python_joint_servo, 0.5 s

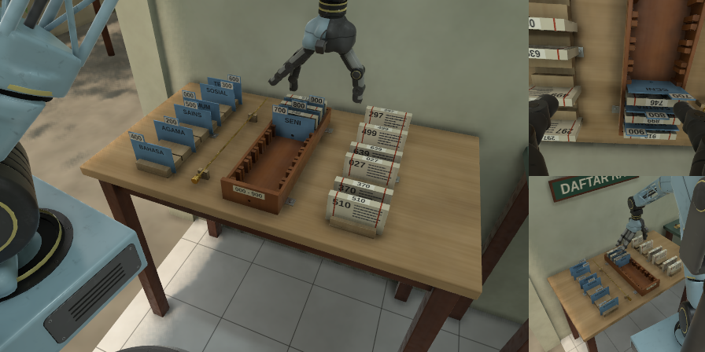R joints 27 37 22 92 -16 54 -98, 762 -142 195, 0 0 -100, -14 99 0, 140, tips 0 -83 176, 30 125 157, 0 80 178, -30 125 157. Torso joints 496. Base. Camera -18 -456 613, 65 41 -64, 52 -85 -2
arm.servo_j([0.464, 0.646, 0.377, 1.611, -0.273, 0.936, -1.703])
arm.gripper.move(0.140)
arm.move_thumb(0.000, -0.083, 0.176)
arm.move_index(0.030, 0.125, 0.157)
arm.move_middle(0.000, 0.080, 0.178)
arm.move_ring(-0.030, 0.125, 0.157)
torso.move(0.496)
base.move(0.000, 0.000, 0.000)

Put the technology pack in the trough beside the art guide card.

arm.servo_j([0.604, 0.722, 0.351, 1.577, -0.294, 0.894, -1.856])
arm.move_ring(-0.030, 0.126, 0.156)
